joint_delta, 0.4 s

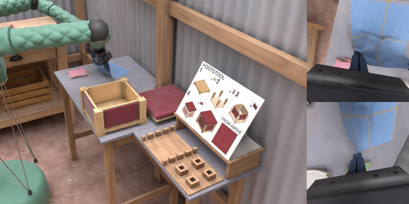R joints 97 24 -121 101 -108 59 158, 792 -15 75, 28 -1 -96, 92 30 27, 2. L joints 84 42 -103 105 -104 73 -105, 767 167 77, 9 1 -100, 16 -99 1, 2. Torso joints 725. Base. Camera 44 -1941 1103, 42 74 -53, 87 -49 1

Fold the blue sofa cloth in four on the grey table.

R457521525528418524529498 L478497494510509504550499 T497 B500500500
